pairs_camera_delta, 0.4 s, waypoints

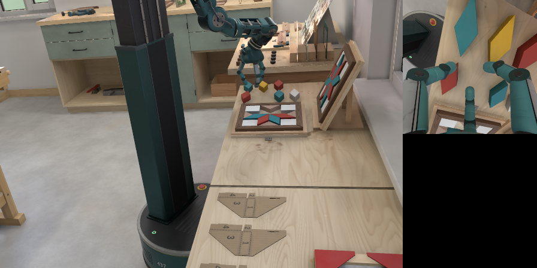R 229 -227 1744, 11 90 42, 94 4 -34, 54, tips 0 -36 153, 30 17 153, -30 18 152. Base. Camera 635, -11 -90 -43

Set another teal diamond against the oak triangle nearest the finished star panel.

position x=-11 y=-12 z=+54 rotation rx=-0.2 ry=-7.1 rz=-3.3 grip=-1 thumb thumb_x=+0 thumb_y=+0 thumb_z=+0 index index_x=+1 index_y=+0 index_z=+0 middle middle_x=+0 middle_y=+0 middle_z=+0 | base forward=+0 left=+0 turn_left=+0.0
